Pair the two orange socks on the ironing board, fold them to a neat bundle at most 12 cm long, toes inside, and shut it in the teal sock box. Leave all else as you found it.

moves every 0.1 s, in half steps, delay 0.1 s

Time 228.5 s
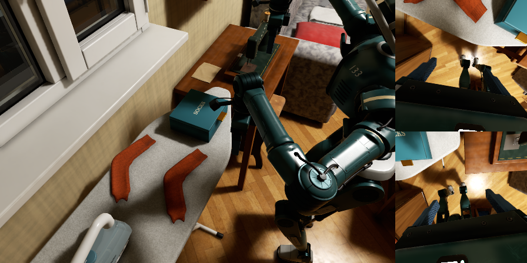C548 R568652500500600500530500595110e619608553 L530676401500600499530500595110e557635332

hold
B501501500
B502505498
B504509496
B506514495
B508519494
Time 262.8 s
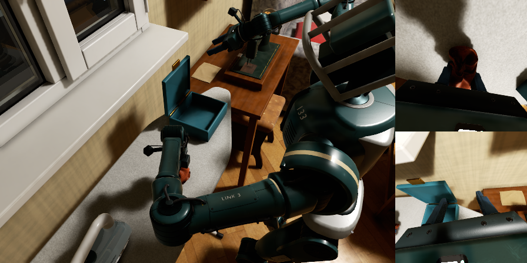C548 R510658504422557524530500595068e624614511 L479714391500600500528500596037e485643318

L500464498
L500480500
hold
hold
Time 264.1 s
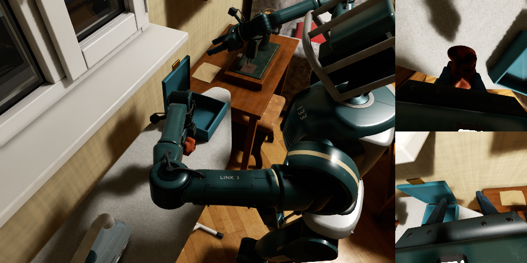C548 R510658504422557524530500595068e624614511 L485698413500600500529500596037e483636338

L528498611504506503500e517494603
L528502611504506503500
L528500611506506503500
L528502611506504503500
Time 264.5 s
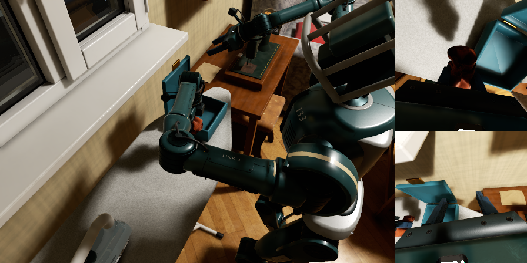C548 R510658504422558524530500595068e625615511 L491698436498600503533498595037e486635360

L525510606504504503500
L524520596504504503500
L520534576
L513546555
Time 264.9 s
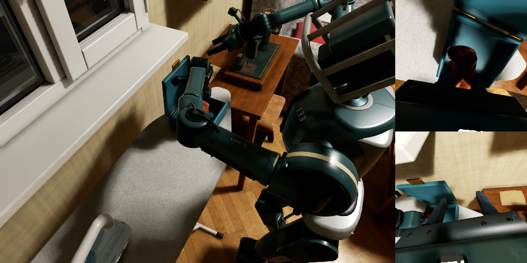C548 R510658504422558524530500595068e625615511 L497700458496600506536496593037e496638380

L506554532
L502554516
L499550504
L498544500
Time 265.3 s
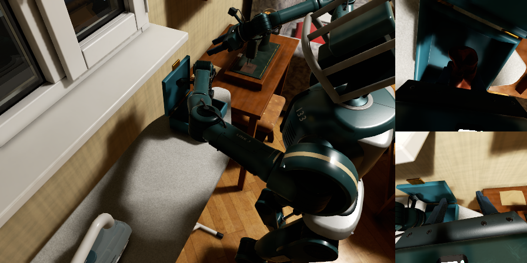C548 R510658504422558524530500595068e625615511 L500710467495600507536495593037e502645388

L500534500
L500522500502500500540
L500510500500500500540
L500504498500500500540
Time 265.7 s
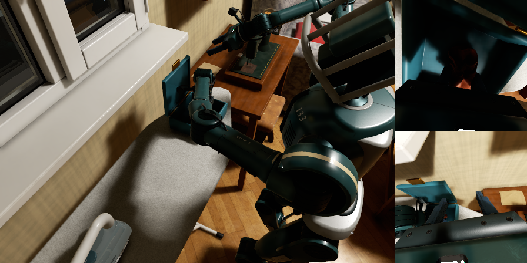C548 R510658504422557524530500595068e625615511 L500717467495600507536495593038e503649389

L500500500500500500540
L498500500500500500540
L500500500500500500533
hold
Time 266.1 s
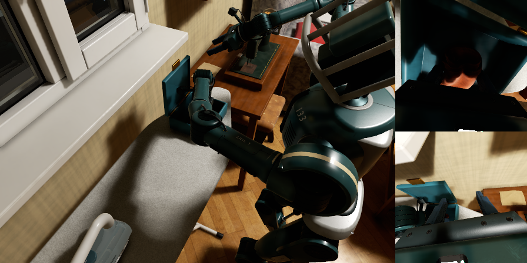C548 R510658504422557524530500595068e625615511 L499718467495600507536495593074e503649389

hold
hold
hold
L500498500
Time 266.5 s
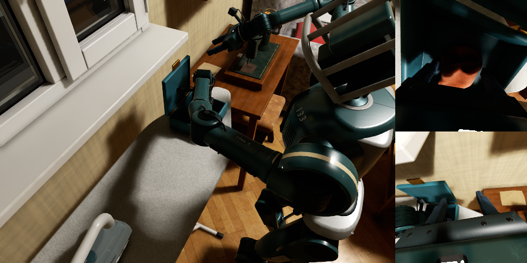C548 R510658504422557524530500595068e625615511 L499718467495600507536495593098e503649389

L500488500
L502474500
L503452496
L502434488
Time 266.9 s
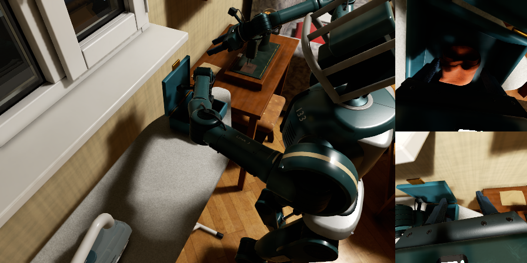C548 R510658504422557524530500595068e625615511 L500714466495600507536495593098e503647388

L498426470
R498500498 L494426452500502498500
R490500487502502504500 L481440430
R479500474505504509500e471504510 L473456413500502496500
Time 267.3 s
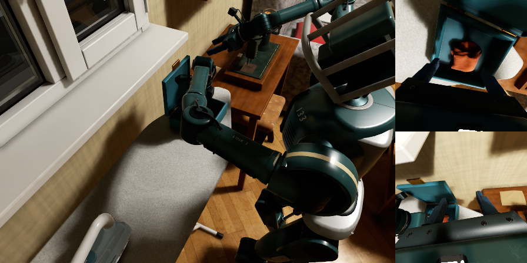C548 R510658504422557525530500595068e624615511 L499699459496600508537494593098e497639382

R462500454508506517500e443512513 L467470399
R450498438509510525500e414508509 L463478394499500494500
R440496423512512533500 L462482392499500494500
R437494417512512535500 L463482398501502494500
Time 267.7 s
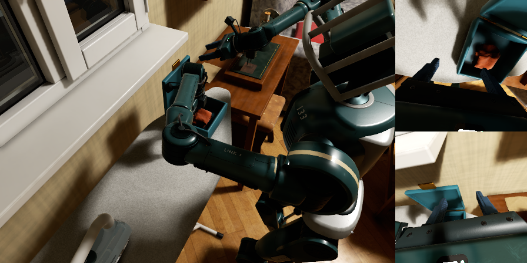C548 R501658494416544533536498593068e613615513 L491692438499600508537493593098e487634361

R449494434509508527500 L472488421
R466496456504506520500 L481492444
R475500465504504514500e432448454 L487494459498500496500
R478498470503504512500e427394416 L487494461
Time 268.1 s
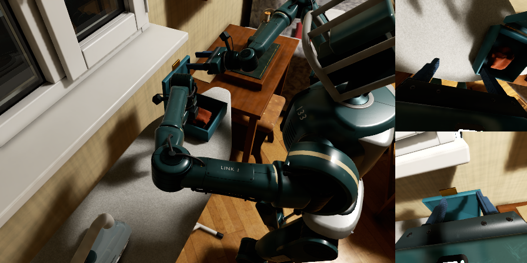C548 R492657481413526541542500591068e590615509 L486690423501600509537492592098e483633344

R479492474506506513500e433404412 L485494460
R481494476506506513500e442454435 L485492462500502498500
R483500480503504510500e455488459 L488494469
R490500487 L494496483
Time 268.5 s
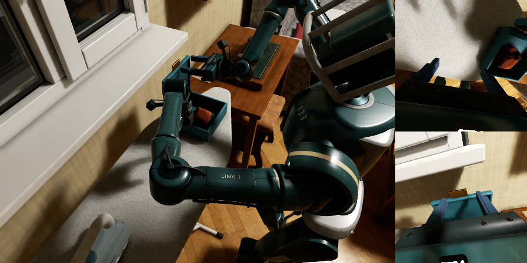C548 R487656475412516544545500589068e575599494 L483688414503600508538491592098e483633336

R497500494500502502500
hold
hold
hold
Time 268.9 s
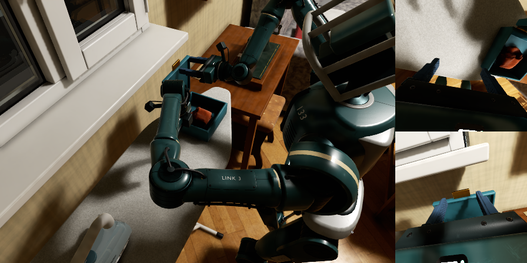C548 R486656474412515545546500589068e572599491 L482688413503600508538491592098e483633333

R493500505
R483502510e495494491
R472506516e488488481
R464506515e483488476
R464504517e483490476
